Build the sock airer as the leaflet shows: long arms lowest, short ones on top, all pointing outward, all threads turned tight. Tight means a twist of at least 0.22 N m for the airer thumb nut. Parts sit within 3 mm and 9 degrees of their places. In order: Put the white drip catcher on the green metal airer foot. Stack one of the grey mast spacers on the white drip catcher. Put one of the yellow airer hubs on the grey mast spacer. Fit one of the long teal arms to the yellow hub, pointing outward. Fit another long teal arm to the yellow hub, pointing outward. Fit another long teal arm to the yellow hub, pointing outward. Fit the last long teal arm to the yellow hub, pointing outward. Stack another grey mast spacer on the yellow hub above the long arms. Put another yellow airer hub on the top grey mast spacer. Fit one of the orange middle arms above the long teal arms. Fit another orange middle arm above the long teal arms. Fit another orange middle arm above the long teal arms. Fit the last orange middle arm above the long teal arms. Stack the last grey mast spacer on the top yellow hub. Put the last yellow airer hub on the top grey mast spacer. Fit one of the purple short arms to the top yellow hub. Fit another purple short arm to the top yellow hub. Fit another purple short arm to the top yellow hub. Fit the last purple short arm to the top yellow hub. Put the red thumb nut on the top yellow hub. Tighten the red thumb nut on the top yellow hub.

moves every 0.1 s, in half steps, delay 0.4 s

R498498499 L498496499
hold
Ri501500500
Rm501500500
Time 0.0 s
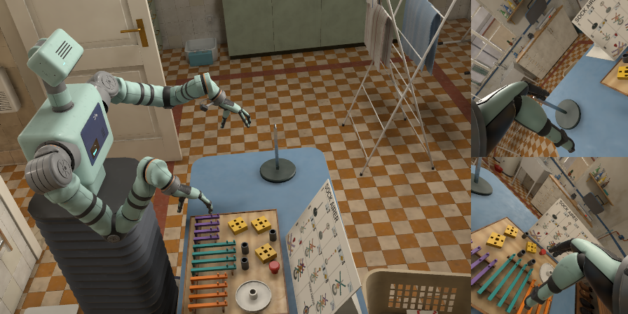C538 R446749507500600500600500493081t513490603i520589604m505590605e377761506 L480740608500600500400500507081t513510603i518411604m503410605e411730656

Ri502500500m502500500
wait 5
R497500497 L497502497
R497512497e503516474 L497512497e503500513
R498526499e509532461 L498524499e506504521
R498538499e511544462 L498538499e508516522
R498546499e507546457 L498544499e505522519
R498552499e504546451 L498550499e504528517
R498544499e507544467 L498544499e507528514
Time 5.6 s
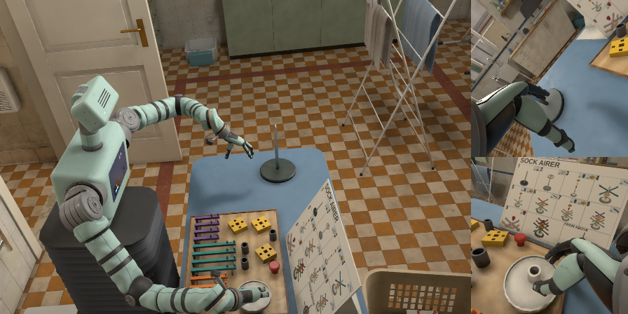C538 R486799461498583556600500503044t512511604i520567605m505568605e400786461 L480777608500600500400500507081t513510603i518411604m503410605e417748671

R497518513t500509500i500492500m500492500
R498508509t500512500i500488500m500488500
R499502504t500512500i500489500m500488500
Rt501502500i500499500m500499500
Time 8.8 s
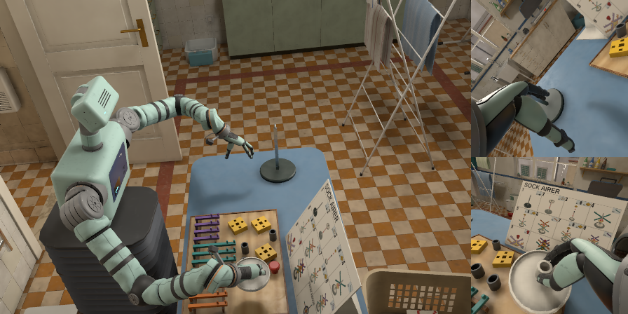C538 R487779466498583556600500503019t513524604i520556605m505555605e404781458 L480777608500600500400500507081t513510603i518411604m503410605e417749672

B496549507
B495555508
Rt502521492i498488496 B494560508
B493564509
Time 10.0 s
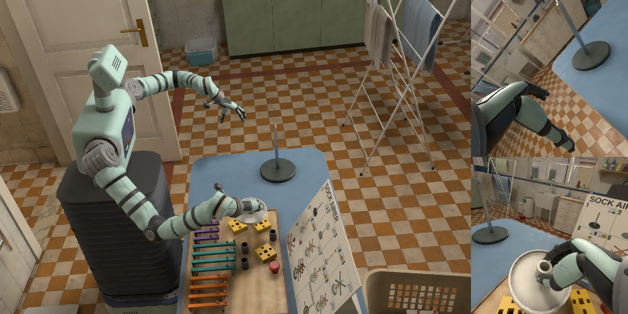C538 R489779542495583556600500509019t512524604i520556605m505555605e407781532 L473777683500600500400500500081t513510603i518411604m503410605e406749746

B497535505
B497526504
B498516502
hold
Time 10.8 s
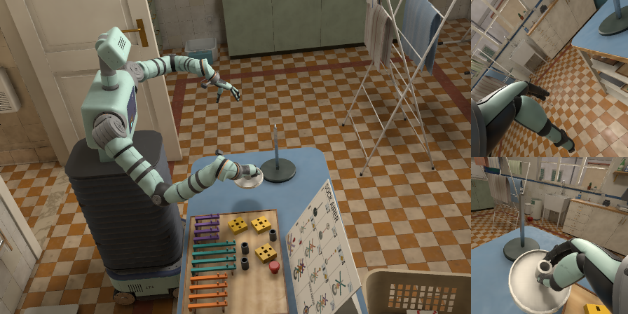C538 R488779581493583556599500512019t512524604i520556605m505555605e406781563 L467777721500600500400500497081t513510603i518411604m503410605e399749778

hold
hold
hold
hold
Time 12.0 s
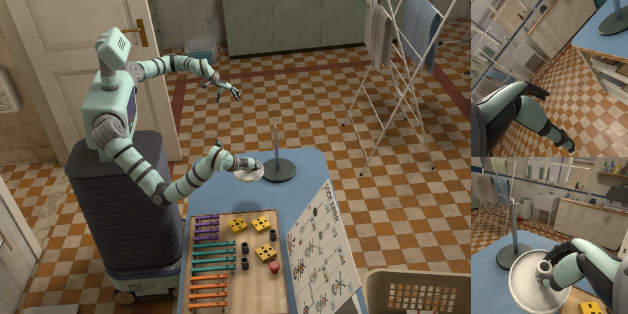C538 R491766582506584554599500489019t512524604i520556605m505555605e411776562 L467777720500600500400500497081t513510603i518411604m503410605e399749778

R558446559496560502500
R561458567496558502500
R551474564494546501500
R538490555496532499500
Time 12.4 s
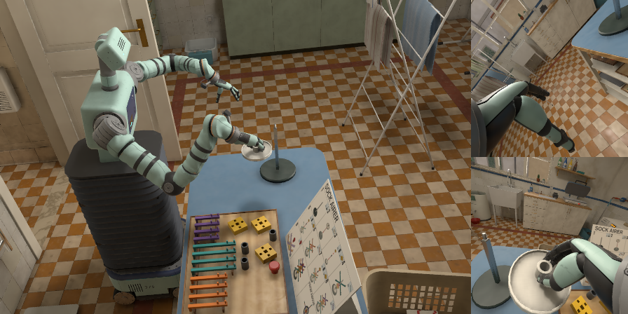C538 R503747591529586541582500442019t512524604i520556605m505555605e423765571 L467777720500600500400500497081t513510603i518411604m503410605e399748777

R520500538497520500500
R509502523499512502500
R502500510500506500500
hold
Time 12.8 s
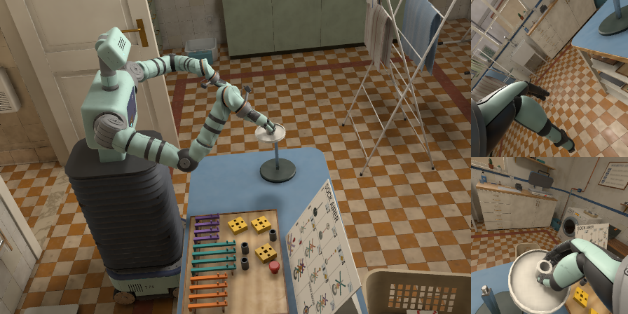C538 R514742603539588527559499419019t512524604i520556605m505555605e433754587 L467777720500600500400500497081t513510603i518411604m503410605e399748778

hold
hold
hold
R498500512
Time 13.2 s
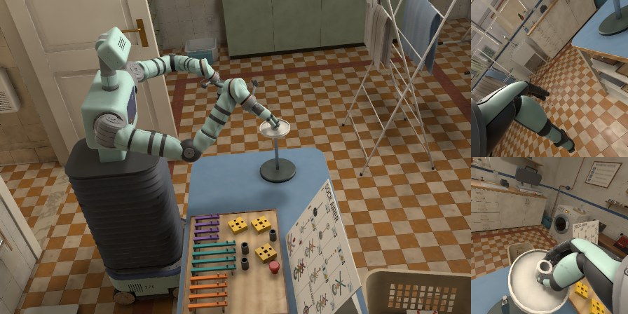C538 R517742607541588523552498415019t512524604i520556605m505555605e435752591 L467777720500600500400500497081t513510603i518411604m503410605e399748778

R498504527
R499506541
R502506551502500501500
R502506548
R499504541
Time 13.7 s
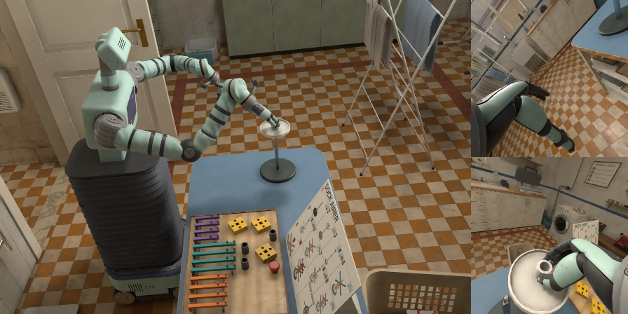C538 R517743609541588523552498415019t512524604i520556605m505555605e435752593 L467777720500600500400500497081t513510603i518411604m503410605e399748778

R500502528500500500500
R499502517e502490504
R496508507
R496514499t503522492i498487496
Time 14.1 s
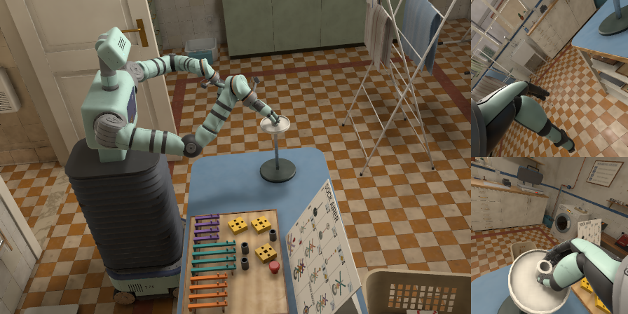C538 R518745619540588523552499415019t512524604i520556605m505555605e435751600 L467777720500600500400500497081t513510603i518411604m503410605e399748778

R497520497
R497524497
R497526497
R497530497
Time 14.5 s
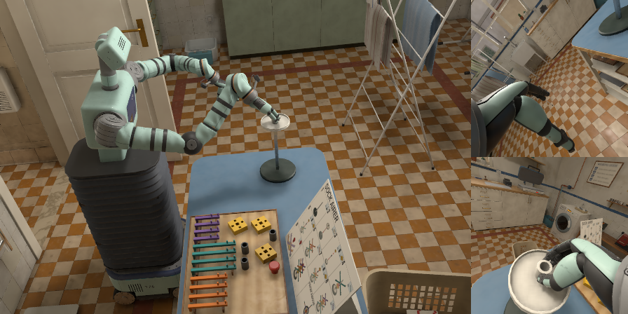C538 R518747623540589523552499414019t512524604i520556605m505555605e435751600 L467777720500600500400500497081t513510603i518411604m503410605e399748778

R497538497
R497548497
R497564497
R497580497e485532480
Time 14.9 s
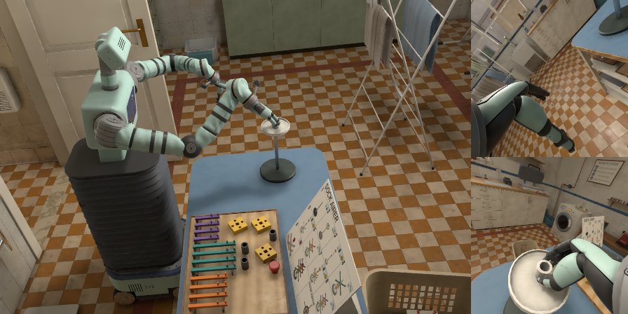C538 R518753623540589523552499415019t512524604i520556605m505555605e434755599 L467777720500600500400500497081t513510603i518411604m503410605e399748778

R497592497e484534479
R497598497e482534485
R497600497e482532487
R497598497e484526492
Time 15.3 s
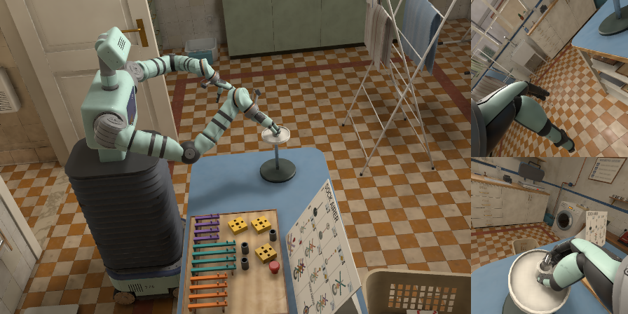C538 R518766623540589523552499415019t512524604i520556605m505555605e430762596 L467777720500600500400500497081t513510603i518411604m503410605e399748778

R497588497e487520497
R496572499e490514499
R496552499
R498532499
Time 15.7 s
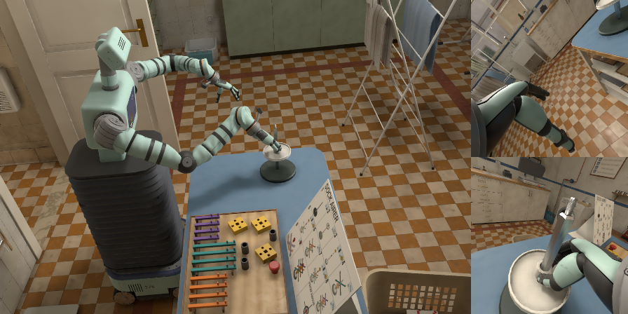C538 R518789623540589523552499415019t512524604i520556605m505555605e426770593 L467777720500600500400500497081t513510603i518411604m503410605e399748778

R498512499
R497500497
hold
hold
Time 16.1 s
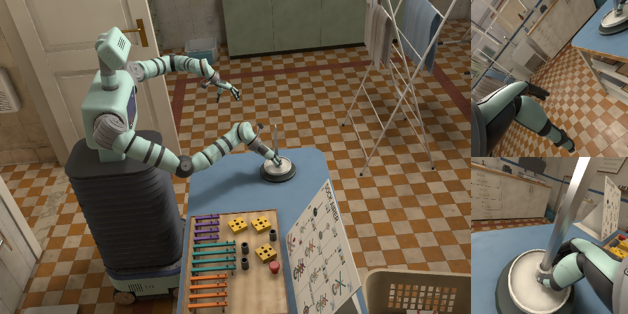C538 R518804623540589523552499415019t512524604i520556605m505555605e424773593 L467777720500600500400500497081t513510603i518411604m503410605e399748778

Rt501511497i499493498m500495498
Rt499500500i500499500m500499500
Rt500499500i500501500m500501500
Rt500499500i500502500m500502500
R496496499t500499500i500502500m500503500
R496494499t500498500i500503500m500503500
R493486496t500491500i499509500m500509500
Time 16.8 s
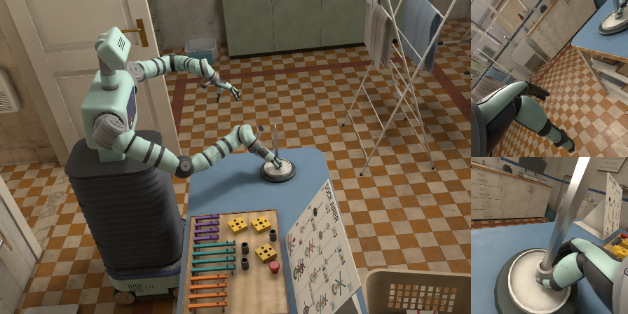C538 R518805623540588523552499415022t512522604i521557605m505556605e424773593 L467777720500600500400500497081t513510603i518411604m503410605e399748778

R488476493t500490500i499510500m500509500
R483466489i500507500m500508500
R480460486t501499500i500499500m500501500
R479460475i500497500
R481466458
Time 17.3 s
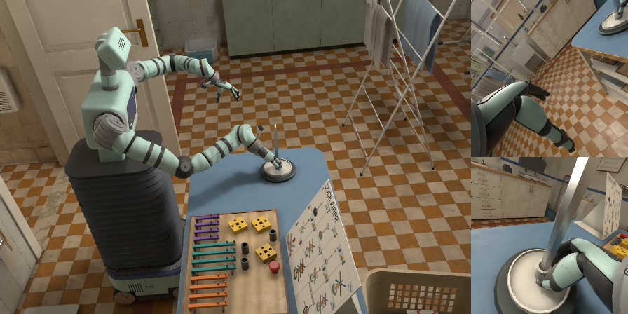C538 R517803623540588523552499415032t512517604i520563605m505562605e423773592 L467777720500600500400500497081t513510603i518411604m503410605e399748778

R481472432500498500500e487504447
R480478408500494500500e479504422
R480484384501488498500e466502404
R481488370503482497500e455494392
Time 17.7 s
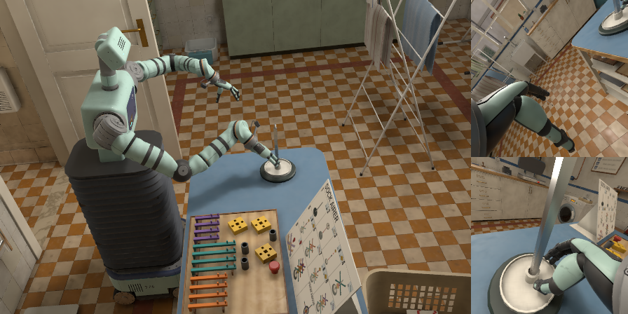C538 R513795617540588523552499415038t513514604i520565605m505565605e421776587 L467777720500600500400500497081t513510603i518411604m503410605e399748778

R482490365504478495500e448482391
R482494365505476497500e444474399
R483498364505476497500e445468410
R486500364504476495500
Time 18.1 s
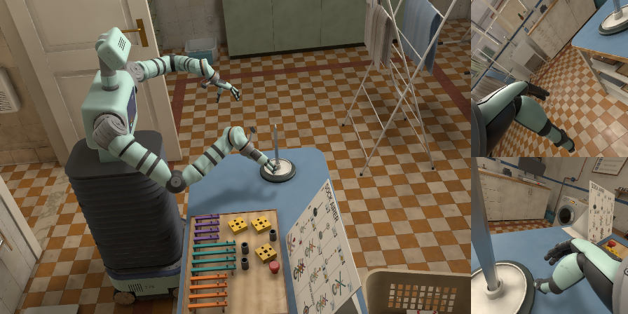C538 R509791593539588528559499420038t513514604i520565605m505565605e414776567 L467777720500600500400500497081t513510603i518411604m503410605e399749778

R488502365504474495500
R488504365505474497500
R491506365505476497500
R492508369503480497500
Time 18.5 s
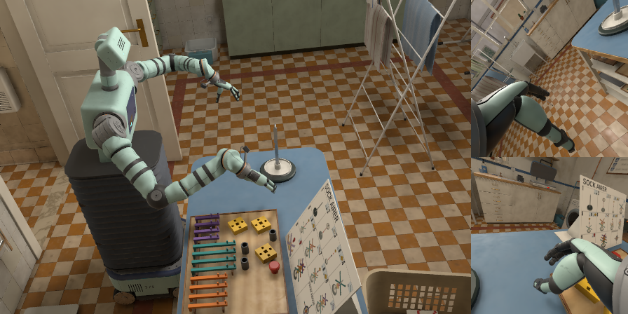C538 R506791567536586536572500430038t513514604i520565605m505565605e401769546 L467777720500600500400500497081t513510603i518411604m503410605e399748778

R494510391503484497500
R497514419501488498500
R499516455498492499500
R500516482498496499500
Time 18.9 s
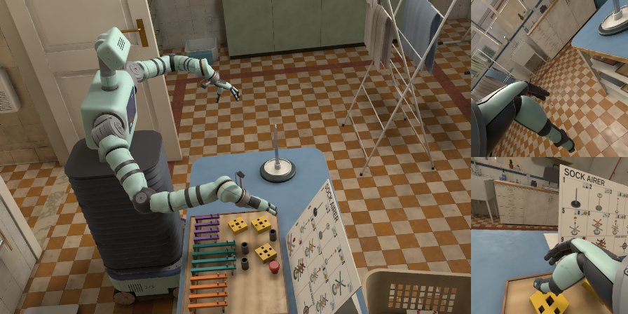C538 R504793538530584546583501445038t513514604i520565605m505565605e398762539 L467777720500600500400500497081t513510603i518411604m503410605e399749778

R501508496
hold
hold
hold
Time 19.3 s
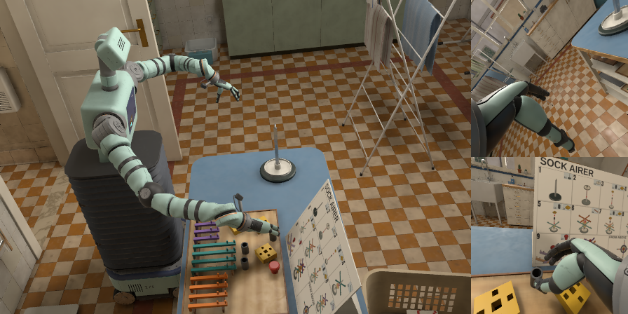C538 R504797522527582550588500452038t513514604i520565605m505565605e405759542 L467777720500600500400500497081t513510603i518411604m503410605e399749777

hold
R497496503
R496496505
R495494506
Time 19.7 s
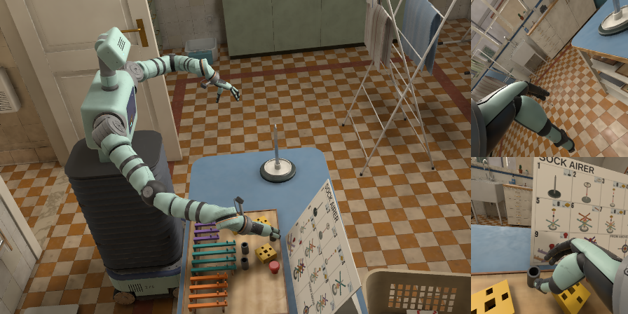C538 R504798522528582550588500452038t513514604i520565605m505565605e406759543 L467777720500600500400500497081t513510603i518411604m503410605e399748777

R496494505
hold
hold
R501510508
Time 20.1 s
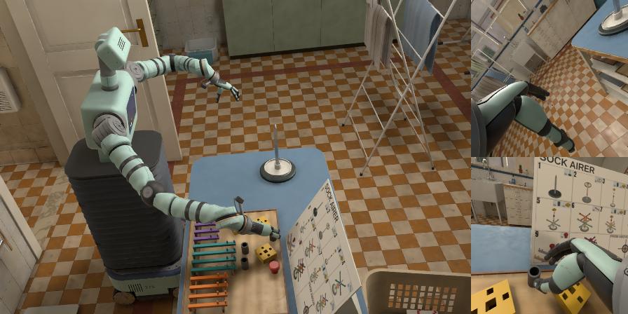C538 R504798522528582550588500452038t513514604i520565605m505565605e405759542 L467777720500600500400500497081t513510603i518411604m503410605e399748777

R506522515
R507524516
R506522518t500502500i500497500m500498500
R503514513t500508500i500492500m500492500
R501506508t500511500i500488500m500489500
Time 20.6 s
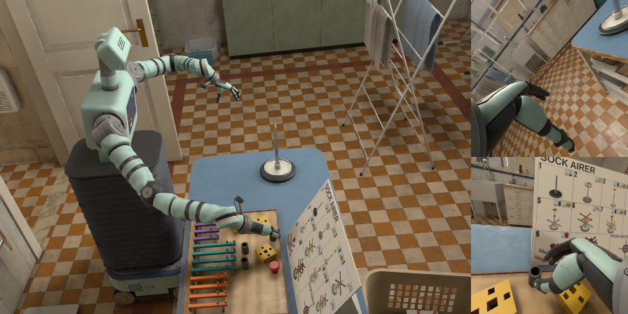C538 R505800523527582550588500452038t513514604i520565605m505565605e406760544 L467777720500600500400500497081t513510603i518411604m503410605e399748777

Rt500503500i500498500m500499500
Rt501513497i499494498m500495498
Rt502523492i498489496m500490496
Rt503530487i498484494m500485494
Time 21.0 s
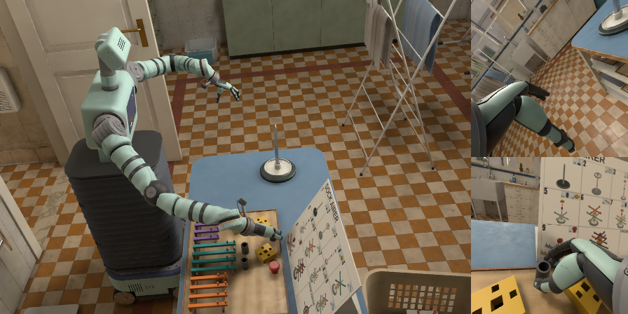C538 R506804526527582550588500452030t513518604i520560605m505561605e407762546 L467777720500600500400500497081t513510603i518411604m503410605e399748777

Rt503527488i498484495
Rt503527488
Rm499486495
hold
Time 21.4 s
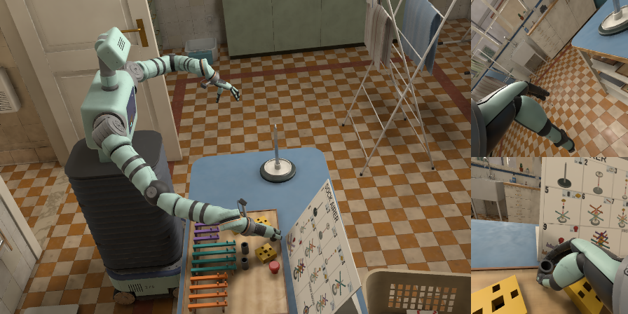C538 R506805526527582550588500452019t513525604i519556605m505556604e407762546 L467777720500600500400500497081t513510603i518411604m503410605e399748777

R496488502
R496478502
R499468502t502526489
R497464500
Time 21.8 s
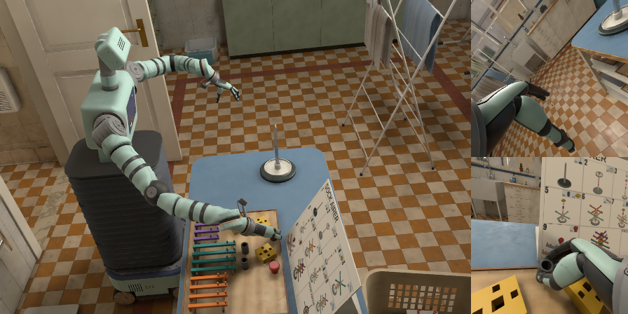C538 R506805526527582550588500452018t514526604i520556605m506556604e407762546 L467777720500600500400500497081t513510603i518411604m503410605e399748777

R496470502t502525490m500487495
R496480502
Rt502523491i499486496m499488495
R499494502i499487496
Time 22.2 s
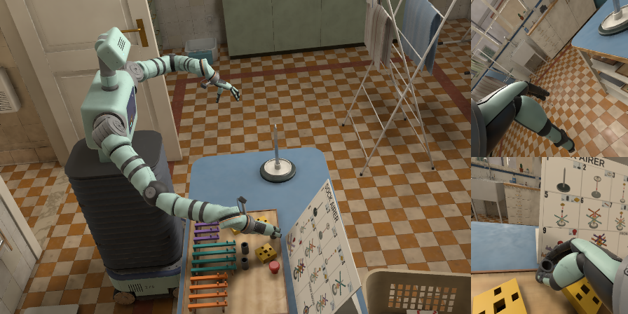C538 R507800526528582550588500452018t514525604i520556605m505556605e406760544 L467777720500600500400500497081t513510603i518411604m503410605e399748777

Rt501523491m499489495
Rt501522491i498488496
R496492505t501521492i498489496m501490496
R498476522
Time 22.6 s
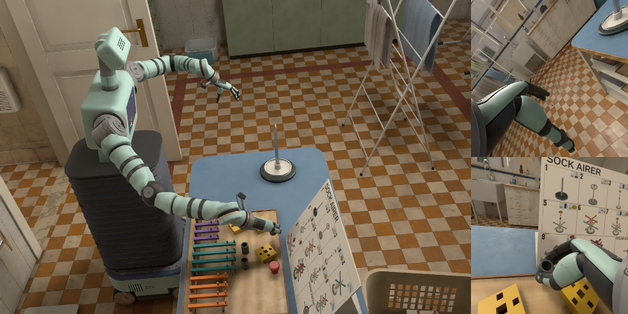C538 R506797526527582550588500452018t513525604i520555605m505556605e406760543 L467777720500600500400500497081t513510603i518411604m503410605e399748777

R500458544
R501442574t502522492
R503432596499498502500
R505426606497498500500
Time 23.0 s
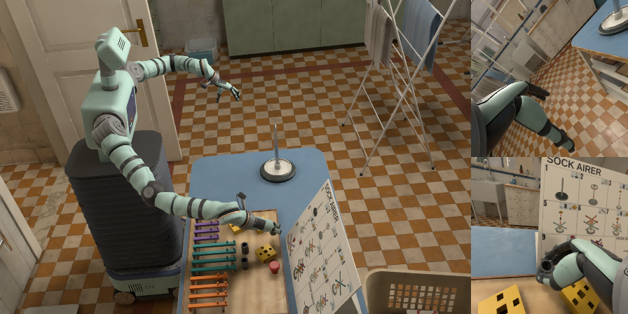C538 R506796527527582550588500452018t513525604i521555605m505556605e404760543 L467777720500600500400500497081t513510603i518411604m503410605e399748777

R508426606496500502500
R509426604496500502500
R509426604496498502500
R511424603496498502500t503523491i498488496m499489495
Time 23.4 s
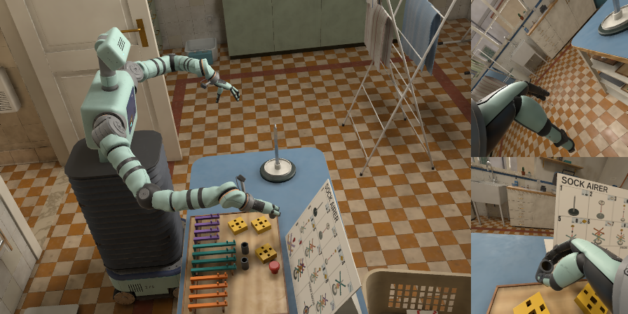C538 R507784544527583548588500452018t513525604i521555605m506556605e402759540 L467777720500600500400500497081t513510603i518411604m503410605e399748777

R511422603494498501500
R510422600
R512424601497500500500
R515426601496500502500t503524490m499489495
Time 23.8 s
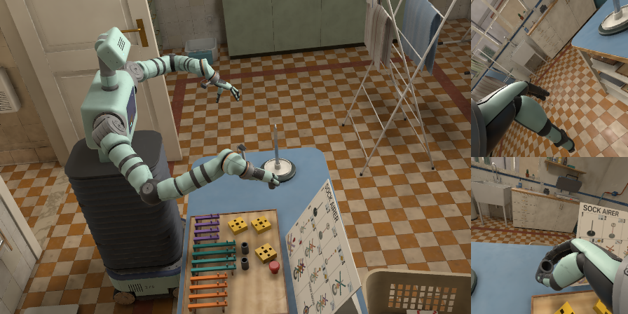C538 R510769566526585545588499452018t513525604i521555605m506556605e409753543 L467777720500600500400500497081t513510603i518411604m503410605e399748777

R516428602
R515434607
R514446605t503525490i497487496m500488495
R511468590
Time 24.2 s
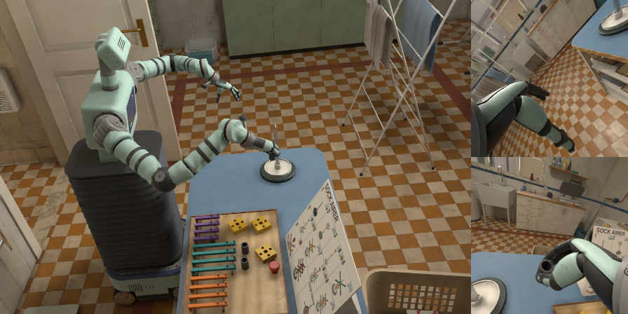C538 R513751591525587541588497452018t513525604i521555605m505555604e421746553 L467777720500600500400500497081t513510603i518411604m503410605e399748777

R508488572
R504500545
R499506526
hold
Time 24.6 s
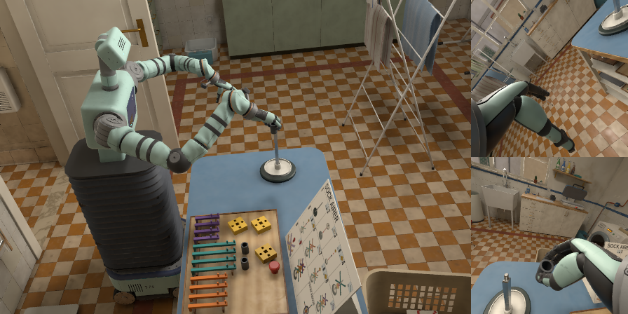C538 R517741613525588541588498452018t514525604i520555605m505555604e432739568 L467777720500600500400500497081t513510603i518411604m503410605e399748777

R497498500498500499500t502524490
hold
hold
hold
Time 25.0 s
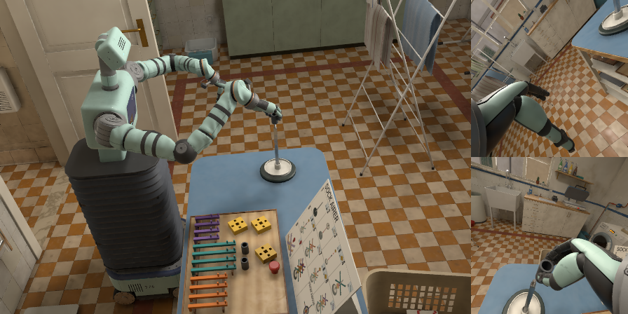C538 R518742621525588541588497452018t514525604i520555605m505555604e434739572 L467777720500600500400500497081t513510603i518411604m503410605e399748778

hold
R497498497
R497498495
Rt501523491
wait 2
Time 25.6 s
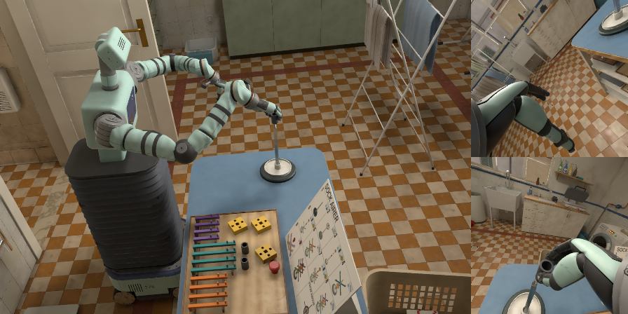C538 R518742621525588541588497452018t514525604i520555605m505555604e434739572 L467777720500600500400500497081t513510603i518411604m503410605e399748778

R497504510499500502500
R499512520497500500500
R498514514
R498514506
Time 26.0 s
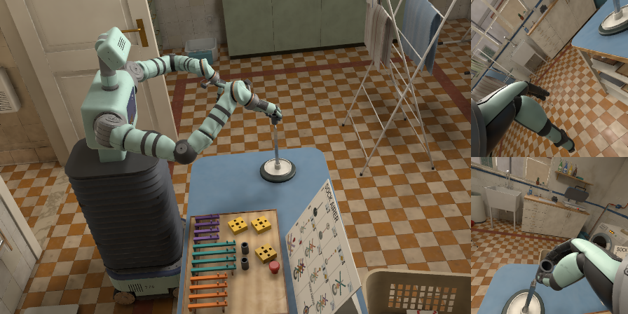C538 R518742620525588541588497452018t513525604i520555605m505555604e433739572 L467777720500600500400500497081t513510603i518411604m503410605e399748778

R497518500
R497520497
R497522497
R497526497
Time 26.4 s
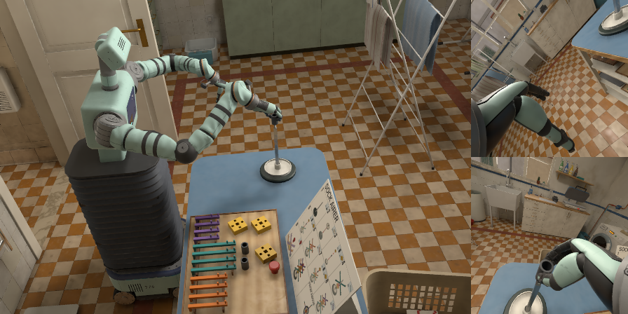C538 R518745623525588539588496452018t513525604i520555605m505555604e434740574 L467777720500600500400500497081t513510603i518411604m503410605e399748778

R497532497
R497538500
R497550500
R498560499
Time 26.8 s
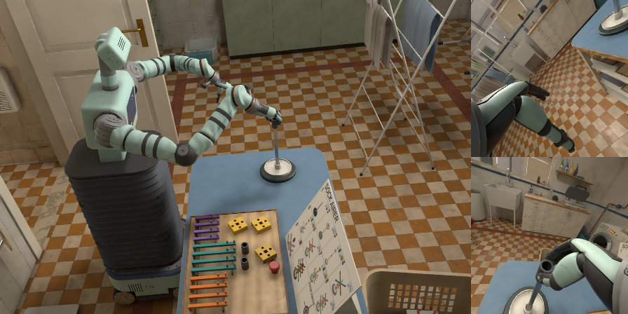C538 R518750623525588540588496452018t513525604i520555605m505555604e433744573 L467777720500600500400500497081t513510603i518411604m503410605e399748778

R497576497
R496588499
R497592500
R498590499
